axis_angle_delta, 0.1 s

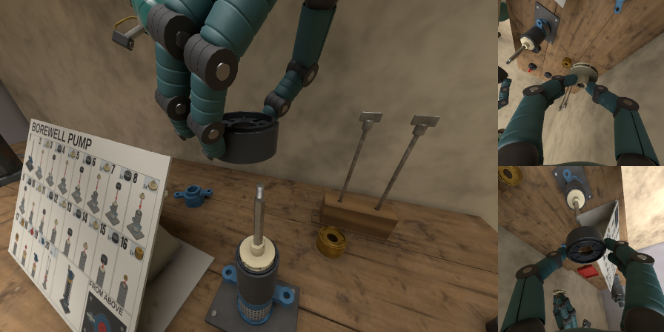R 328 79 318, 11 36 -93, -91 42 6, 56, tips 0 -28 148, 12 40 150, -12 49 147. L 497 239 332, 7 -51 -86, 88 44 -19, 20, tips 0 15 145, 12 -12 145, -12 -32 147. Base. Head 19 30. Camera 193 30 353, 82 29 -49, 33 -94 0

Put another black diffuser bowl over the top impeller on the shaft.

right position: 0.0 -1.4 -1.2; gripper: 4.1; thumb: 0.0 0.8 -0.2; index: 0.0 -1.2 -0.1; middle: 0.0 0.1 0.0
left position: 0.0 0.0 0.0; gripper: 0.4; thumb: 0.0 -0.6 -0.2; index: 0.0 1.0 -0.4; middle: 0.0 0.0 0.0
base: 0.0 0.0 0.0
head: -0.1 -0.1
